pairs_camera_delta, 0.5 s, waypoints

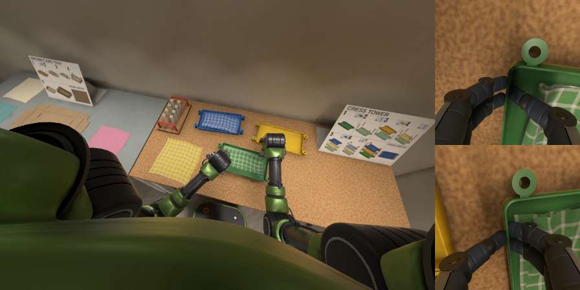R 267 51 872, -4 55 83, -29 79 -54, 0, tips 0 -8 145, 12 7 146, -12 7 146. L 23 135 827, -3 55 83, 28 -80 54, 0, tips 0 8 144, 12 -6 147, -12 -7 147. Base. Camera 845, 0 -46 -89

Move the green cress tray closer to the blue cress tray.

R: position x=-1 y=+4 z=+8 rotation rx=-0.2 ry=+0.0 rz=+0.0 grip=+1 thumb thumb_x=+0 thumb_y=+16 thumb_z=-8 index index_x=+0 index_y=-15 index_z=-8 middle middle_x=+0 middle_y=-13 middle_z=-6 | L: position x=+0 y=+4 z=+9 rotation rx=-0.1 ry=+0.1 rz=+0.0 grip=+1 thumb thumb_x=+0 thumb_y=-16 thumb_z=-8 index index_x=+0 index_y=+15 index_z=-8 middle middle_x=+0 middle_y=+16 middle_z=-8 | base forward=+0 left=+0 turn_left=+0.0
